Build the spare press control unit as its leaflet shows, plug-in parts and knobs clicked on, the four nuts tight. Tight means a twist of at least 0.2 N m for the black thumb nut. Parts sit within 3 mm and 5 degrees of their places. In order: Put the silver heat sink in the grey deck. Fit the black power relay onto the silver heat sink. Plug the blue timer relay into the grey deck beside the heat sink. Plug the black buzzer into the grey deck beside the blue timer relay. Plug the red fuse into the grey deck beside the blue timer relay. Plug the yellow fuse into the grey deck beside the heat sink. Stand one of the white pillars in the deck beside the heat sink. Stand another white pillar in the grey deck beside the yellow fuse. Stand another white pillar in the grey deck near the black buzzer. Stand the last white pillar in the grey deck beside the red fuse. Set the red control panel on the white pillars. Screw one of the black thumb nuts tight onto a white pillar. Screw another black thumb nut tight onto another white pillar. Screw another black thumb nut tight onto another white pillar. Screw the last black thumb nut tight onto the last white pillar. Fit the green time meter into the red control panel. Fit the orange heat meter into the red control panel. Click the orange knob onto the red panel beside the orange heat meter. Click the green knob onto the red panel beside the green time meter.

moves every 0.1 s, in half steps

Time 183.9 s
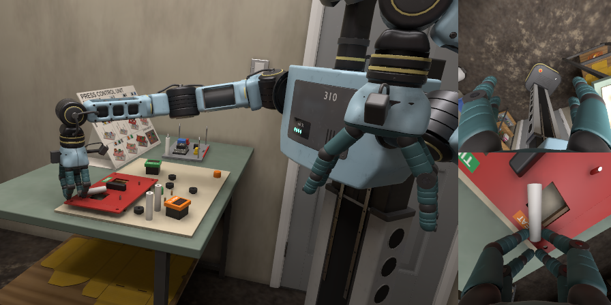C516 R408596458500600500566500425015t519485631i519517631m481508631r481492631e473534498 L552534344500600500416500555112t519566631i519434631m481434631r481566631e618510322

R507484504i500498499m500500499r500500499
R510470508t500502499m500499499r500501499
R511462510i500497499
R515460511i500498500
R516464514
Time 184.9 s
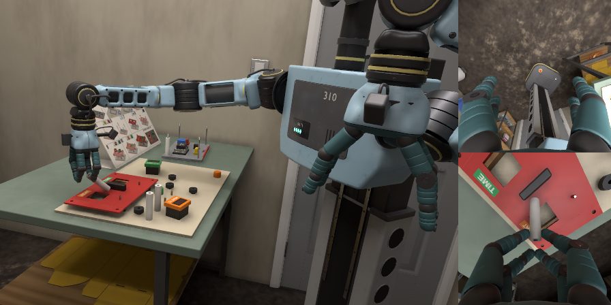C516 R413585463499600499566500425014t519486631i519517631m481507631r481493631e475531510 L552534344500600500416500555112t519566631i519434631m481434631r481566631e618510322

R527476521
R522472518
R515466511
R510462508t500501500i500497499
R506460506
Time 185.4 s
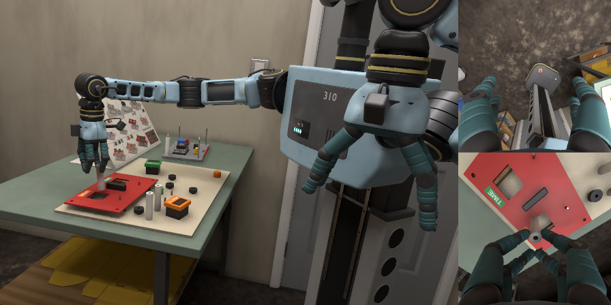C516 R417579466499600499566500425014t519486631i519516631m481507631r481493631e477529516 L552534344500600500416500555112t519566631i519434631m481434631r481566631e618510322

R505468504
R505480504
R504492501
Ri500499500
hold
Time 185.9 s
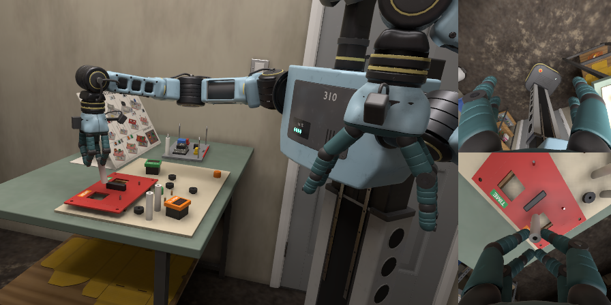C516 R418575467500600499566500425014t519486631i519516631m481507631r481493631e477528516 L552534344500600500416500555112t519566631i519434631m481434631r481566631e618510322

hold
hold
hold
hold
R502488501t500504499i500494498m500496498r500505498
R502478501t500512495i500481492m500483492r500517492
